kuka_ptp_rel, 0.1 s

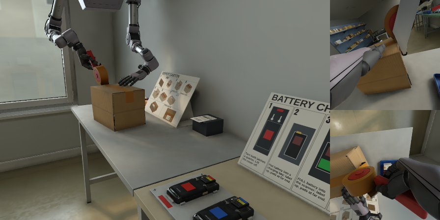R joints -35 16 117 -134 71 -46, 232 -107 314, 50 77 -39, -46 -13 -88, 15, tips 25 31 124, 22 64 126, 5 58 124, -10 39 111, -23 23 85. L joints -3 -3 80 52 -68 -75, 356 75 170, -7 -33 -94, -48 84 -26, 29, tips 56 -104 74, 30 -143 97, 5 -154 102, -20 -145 97, -44 -122 85. Torso joints 797. Base. Camera 1764 -371 434, -87 42 -26, 44 90 1

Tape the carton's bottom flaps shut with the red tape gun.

R: PTP_REL {A1 -1.67, A2 0.71, A3 0.76, A4 0.45, A5 -1.08, A6 -0.09}
R: GRIP(0.3)
L: PTP_REL {A1 -0.10, A2 -0.03, A3 0.04, A4 -0.01, A5 0.01, A6 -0.02}
